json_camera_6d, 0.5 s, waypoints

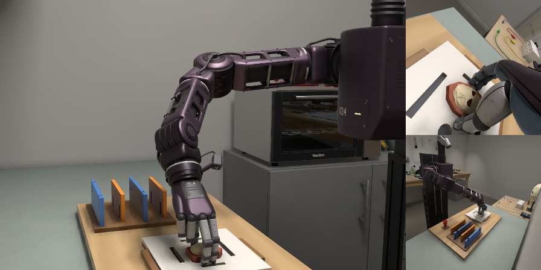R -3 194 814, 0 99 15, 35 14 -93, 56, tips 13 5 105, 20 73 105, 6 73 105, -8 34 50, -18 34 45. Base. Camera 356, 0 -99 -14
{"arm": {"position": [-0.003, 0.194, 0.814], "rotation": [0.938, -0.050, 0.342, 0.345, 0.139, -0.928], "gripper": 0.056, "thumb": [0.013, 0.005, 0.105], "index": [0.020, 0.073, 0.105], "middle": [0.006, 0.073, 0.105], "ring": [-0.008, 0.034, 0.050], "little": [-0.018, 0.034, 0.045]}, "base": [0.000, 0.000, 0.000]}

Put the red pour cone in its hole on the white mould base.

{"arm": {"position": [-0.005, 0.149, 0.845], "rotation": [0.946, -0.047, 0.320, 0.324, 0.140, -0.936], "gripper": 0.047, "thumb": [0.013, 0.012, 0.105], "index": [0.020, 0.069, 0.105], "middle": [0.005, 0.070, 0.105], "ring": [-0.008, 0.034, 0.055], "little": [-0.017, 0.033, 0.050]}, "base": [0.000, 0.000, 0.000]}
